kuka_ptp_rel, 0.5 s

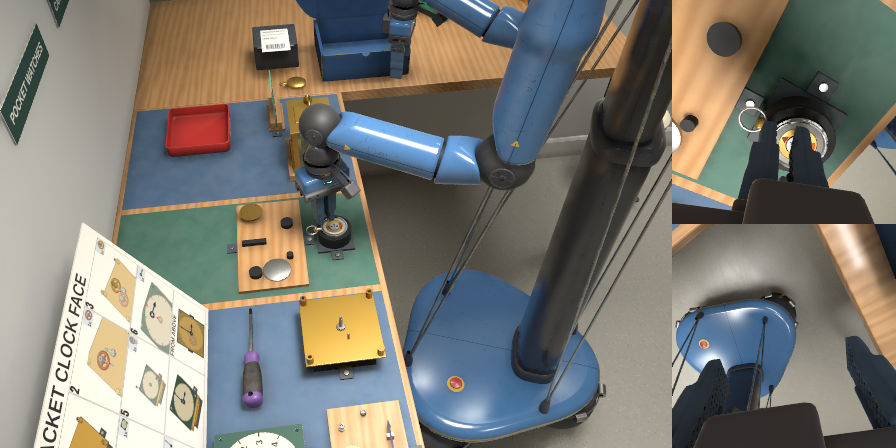R joints 13 -10 120 0 -110 -13, 359 -277 982, 0 0 -100, 0 -100 0, 94. L joints -2 -2 101 0 -98 -47, 422 205 915, 0 0 -100, -75 -66 0, 13. Torso joints 830. Base. Camera 171 1030 1798, 18 -66 -73, -97 -25 -1

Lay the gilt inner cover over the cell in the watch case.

R: PTP_REL {A1 -0.12, A2 -0.03, A3 -0.01, A4 -0.03, A5 0.05, A6 0.11}
L: PTP_REL {A1 -0.43, A2 16.61, A3 -20.62, A4 -0.10, A5 4.34, A6 25.09}
L: GRIP(62.2)
SET_base({forward -0.4, left -0.1, turn_left 0.00})
